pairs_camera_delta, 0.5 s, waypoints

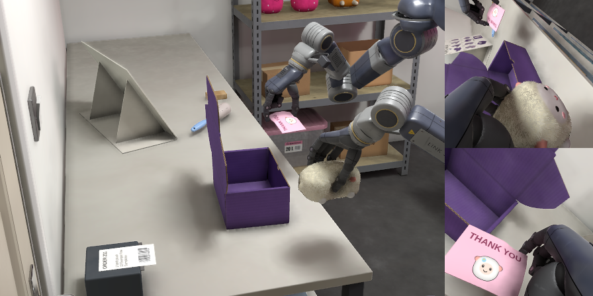R 163 -92 1708, 3 91 41, -95 15 -26, 41, tips 15 9 124, 15 86 125, 6 44 73, -10 41 65, -21 39 59. L 234 67 1330, -36 89 29, 25 39 -89, 50, tips 16 -14 125, 21 -79 126, 4 -79 125, -13 -77 122, -28 -75 110. Base. Camera 792, -3 -91 -41

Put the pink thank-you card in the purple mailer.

R: position x=-10 y=-5 z=+12 grip=-2 thumb thumb_x=+0 thumb_y=+2 thumb_z=+0 index index_x=+0 index_y=-1 index_z=+0 middle middle_x=+0 middle_y=+0 middle_z=+0 ring ring_x=+0 ring_y=+0 ring_z=+0 little little_x=+0 little_y=+0 little_z=+0 | L: position x=-60 y=-35 z=+91 rotation rx=+0.3 ry=+2.4 rz=+1.1 grip=-11 thumb thumb_x=-1 thumb_y=-10 thumb_z=-1 index index_x=+0 index_y=+5 index_z=-1 middle middle_x=+0 middle_y=+1 middle_z=+0 ring ring_x=+1 ring_y=+3 ring_z=-1 little little_x=+0 little_y=+0 little_z=+0
